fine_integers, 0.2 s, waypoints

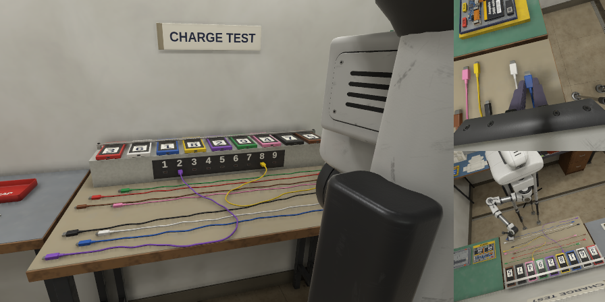R 515 -382 28, -8 -57 -82, -99 15 0, 15. Base. Camera 54 271 410, 87 -36 -33, -38 -92 0
51475,-38167,2768,17107,-19931,5449,1488,0,0,0

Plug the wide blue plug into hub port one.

54843,-36597,5268,18504,-18903,5889,0,-4,-5,-1
